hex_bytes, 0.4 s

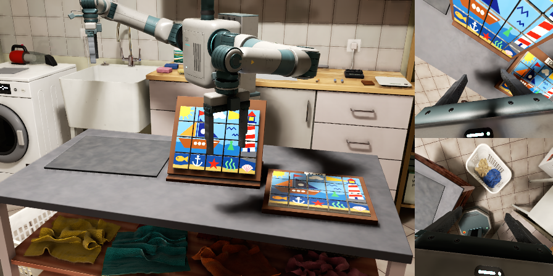R -533 310 1931, 0 100 0, -17 0 99, 128. L 58 438 1118, 1 100 1, 87 -1 50, 100. Base. Camera 610, 0 35 94, 100 0 0

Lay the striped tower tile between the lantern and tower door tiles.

7FC8017FE8008008000008297A77FC7FC7F683D37A800800800
